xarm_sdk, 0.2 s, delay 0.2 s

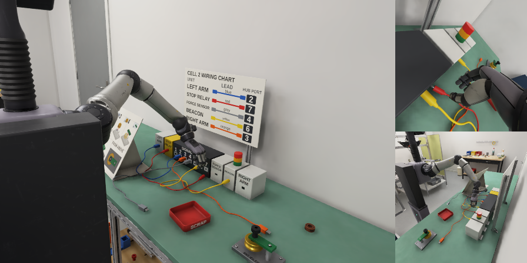R 153 -626 82, 1 -11 -99, -99 -14 0, 20, tips 13 23 105, 17 56 106, 3 56 105, -11 56 102. Base. Camera -658 47 585, 74 -60 -32, -62 -79 4
arm.set_servo_cartesian([153.2, -626.1, 81.7, 179.8, -6.2, -82.1])
arm.set_gripper_position(216)
arm.move_thumb(12.9, 22.9, 104.5)
arm.move_index(17.4, 56.1, 105.8)
arm.move_middle(3.4, 56.0, 105.3)
arm.move_ring(-10.9, 56.2, 102.2)
base.move(0.0, 0.0, 0.0)

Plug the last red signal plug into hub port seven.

arm.set_servo_cartesian([152.1, -622.3, 84.9, 179.6, -8.0, -81.3])
arm.set_gripper_position(279)
arm.move_thumb(12.8, 19.6, 104.5)
arm.move_index(17.9, 59.3, 105.6)
arm.move_middle(3.4, 59.0, 105.3)
arm.move_ring(-10.9, 59.2, 102.2)
base.move(0.1, -0.3, 0.0)
